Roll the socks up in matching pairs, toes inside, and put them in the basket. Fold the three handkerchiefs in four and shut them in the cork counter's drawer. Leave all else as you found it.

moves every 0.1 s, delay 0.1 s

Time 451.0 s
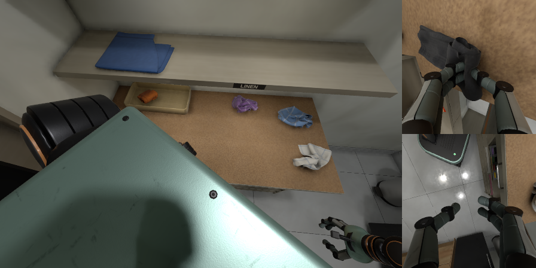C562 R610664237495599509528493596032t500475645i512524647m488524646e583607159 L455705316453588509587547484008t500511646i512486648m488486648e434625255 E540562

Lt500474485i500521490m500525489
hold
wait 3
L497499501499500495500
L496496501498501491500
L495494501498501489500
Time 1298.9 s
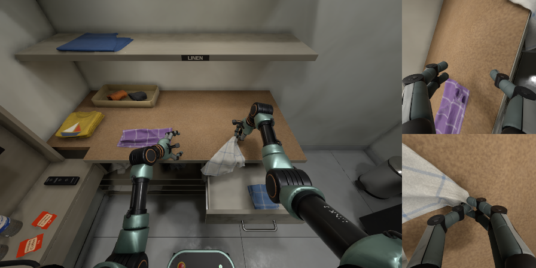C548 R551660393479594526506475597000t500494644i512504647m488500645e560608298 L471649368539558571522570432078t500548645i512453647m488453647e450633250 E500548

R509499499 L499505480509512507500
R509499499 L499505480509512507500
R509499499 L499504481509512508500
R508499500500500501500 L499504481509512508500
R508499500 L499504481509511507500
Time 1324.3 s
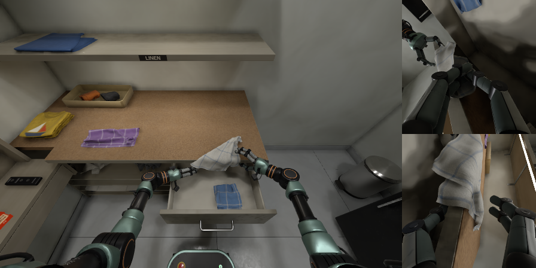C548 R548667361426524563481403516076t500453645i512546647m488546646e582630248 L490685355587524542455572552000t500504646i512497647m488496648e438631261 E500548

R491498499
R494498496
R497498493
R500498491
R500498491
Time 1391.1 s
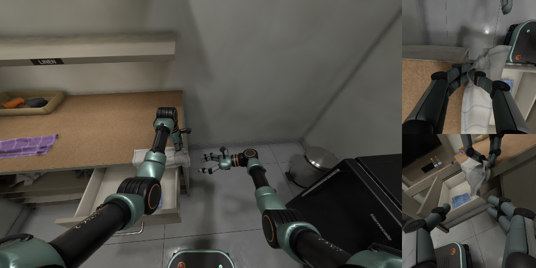C548 R499670352405529504515535592066t500459645i512542646m488542646e555625275 L470663375510599505508504400000t500507646i512496647m488494648e455611293 E500548

R487509502500501497500t500499500i500499500m500499500
R488508503500501497500t500499500
R488509503500501496500
R487509503500500496500
R487509502500500496500
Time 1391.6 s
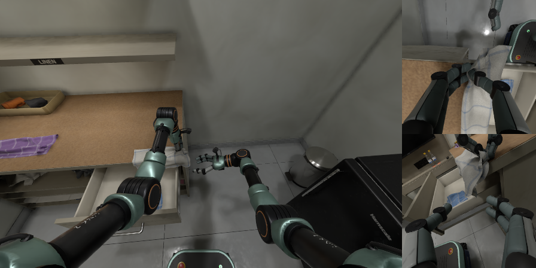C548 R493676354407535505518535592064t500459645i512540646m488540646e551623279 L470663375510599505508504400000t500507646i512496647m488494648e455611293 E500548

R488508502500501496500
R488505500
R489501499500500500500
R490499498
R490499498500499500500
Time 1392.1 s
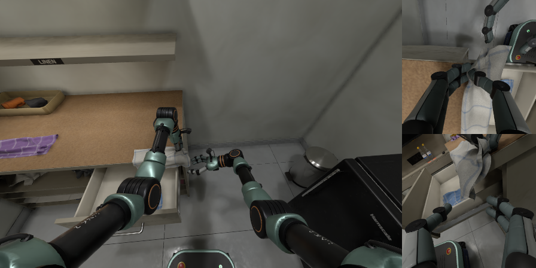C548 R487679355408539506520534592064t500459645i512540646m488540646e548622280 L470663375510599505508504400000t500507646i512496647m488494648e455611293 E500548

R489500498500499500500
R489500498500499500500
R490500498
R490499498500499500500
R490499497500499501500
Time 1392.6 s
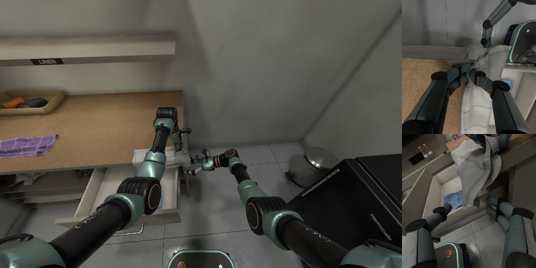C548 R482679355408538504519534592064t500459645i512540646m488540646e545620282 L470663375510599505508504400000t500507646i512496647m488494648e455611293 E500548

R489499497500499501500
R490499498
R491499498500499500500
R495499495500499502500
R498497493500499503500
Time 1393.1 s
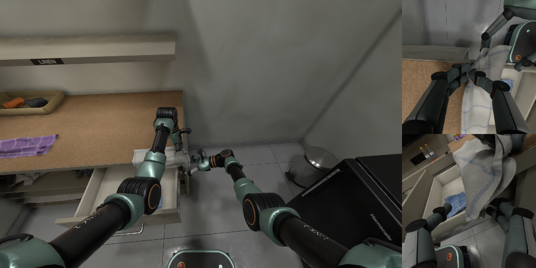C548 R476680354407538502517535592064t500459645i512540646m488540646e543618284 L470663375510599505508504400000t500507646i512496647m488494648e455611293 E500548

R501497491500498504500
R502496491500498504500
R502496492500499504500
R501496491500499504500
R501495493500498503500
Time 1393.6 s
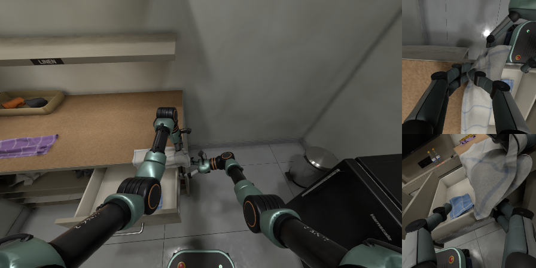C548 R476678350405531500512536593064t500459645i512540646m488540646e544620282 L470663375510599505508504400000t500507646i512496647m488494648e455611293 E500548

R501496494500498501500
R502495495500498501500
R502495494500498501500
R502495495
R501495495500498500500
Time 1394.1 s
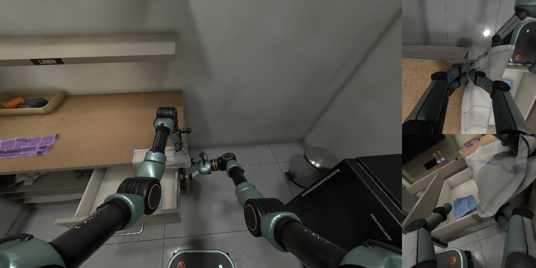C548 R477676347404528497507536593064t500459645i512540646m488540646e544621280 L470663375510599505508504400000t500507646i512496647m488494648e455611293 E500548

R501495494500498500500
R501495495500498501500
hold
hold
R500498499
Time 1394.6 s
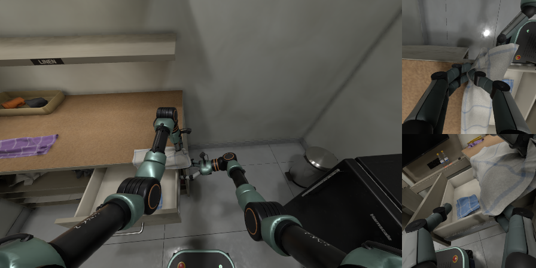C548 R478675346404527494505536593064t500459645i512540646m488540646e544622279 L470663375510599505508504400000t500507646i512496647m488494648e455611293 E500548

hold
hold
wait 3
R500499498
hold
hold
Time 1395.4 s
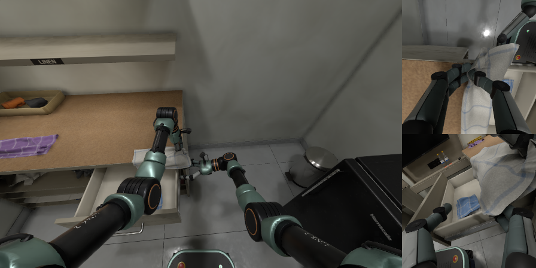C548 R478675345404527494505536593064t500459645i512540646m488540646e544622278 L470663375510599505508504400000t500507646i512496647m488494648e455611293 E500548

hold
R500497500
R501496500498500500500
R501495500497500500500
R501496501497500499500
R501495501498501499500
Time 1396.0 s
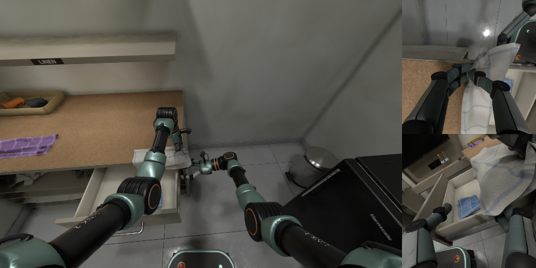C548 R478673346404527493505539592064t500459645i512540646m488540646e544622279 L470663375510599505508504400000t500507646i512496647m488494648e455611293 E500548

R501495501498501500500
R501495500497500500500
R501496501497500500500
R501496501497500500500
R501495500
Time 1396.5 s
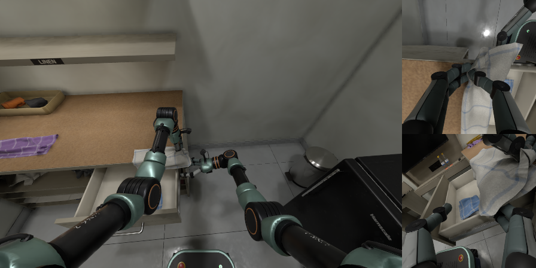C548 R478672347404528493506543590064t500459645i512540646m488540646e545622279 L470663375510599505508504400000t500507646i512496647m488494648e455611293 E500548

R501494500499500500500
R501495500
R501495500
R501495500
R501494500
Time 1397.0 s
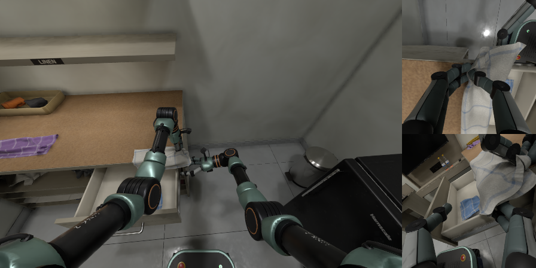C548 R479670347404527492506545589064t500459645i512540646m488540646e545622279 L470663375510599505508504400000t500507646i512496647m488494648e455611293 E500548

R501495500
hold
R501498499
hold
hold
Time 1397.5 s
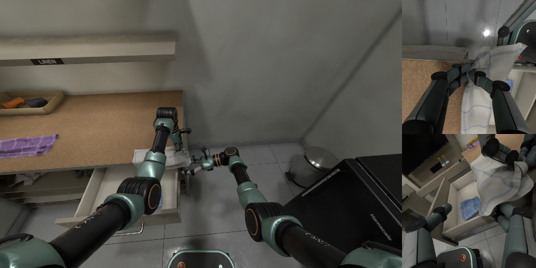C548 R479668347404527492506545589064t500459645i512540646m488540646e545622278 L470663375510599505508504400000t500507646i512496647m488494648e455611293 E500548

hold
R499500500500501500500t500502500i500498500m500498500
R500500501t500505500i500495500m500495500
R500500501500501499500
R500500502t500505500i500495500m500495500
R500501502t500505500i500495500m500495500
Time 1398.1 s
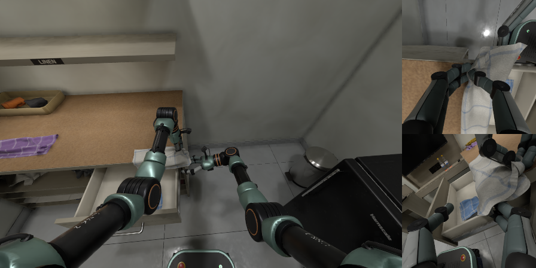C548 R479669348404528494507545589055t500464645i512535646m488535646e545622278 L470663375510599505508504400000t500507646i512496647m488494648e455611293 E500548

R500501502500501500500t500505500i500495500m500495500
R500500502t500505500i500495500m500495500
R500500502500501499500t500505500i500495500m500495500
R500500502t500505500i500495500m500495500
R500500502t500505500i500495500m500495500
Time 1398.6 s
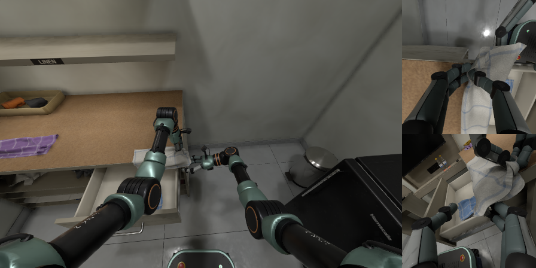C548 R480669350404529495509545589042t500471645i512529646m488529646e545622280 L470663375510599505508504400000t500507646i512496647m488494648e455611293 E500548

R500500502t500505500i500495500m500495500
R500500502500501499500t500505500i500495500m500495500
R500501501t500505500i500495500m500495500
R500500501t500505500i500495500m500495500
R500500502500501500500t500505500i500495500m500495500
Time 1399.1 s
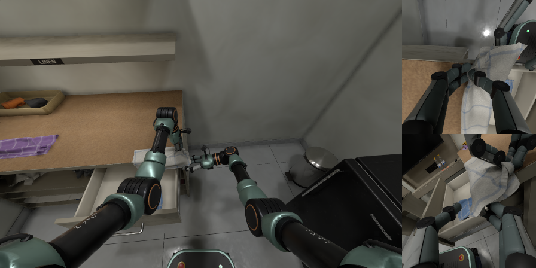C548 R480670351405530495510545589025t500479645i512521646m488521646e545621281 L470663375510599505508504400000t500507646i512496647m488494648e455611293 E500548

R500500502t500505500i500495500m500495500
R500501502500501499500t500505500i500495500m500495500
R500500502t500505500i500495500m500495500
R500500502t500505500i500495500m500495500
R500500501500501500500t500505500i500495500m500495500
